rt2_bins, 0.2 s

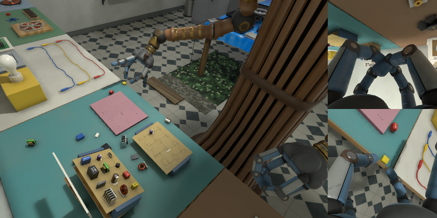R 430 -491 29, 75 13 -65, 17 -99 -1, 32, tips 0 -26 179, 144 0 159, 0 26 178, -144 0 160. L 393 274 134, 72 -26 -64, -18 82 -54, 0, tips 0 -3 135, 8 6 152, -2 -6 153, -6 7 153. Base. Camera 765 309 652, -42 -57 -70, -84 54 6

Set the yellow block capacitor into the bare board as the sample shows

0 129 127 125 131 104 127 212 128 128 128 128 128 128 128 128 128 128 128 128 128 128 128 128 128 128 255 128 128 128 128 128 128 128 128 128 128 128 128 128 128 128
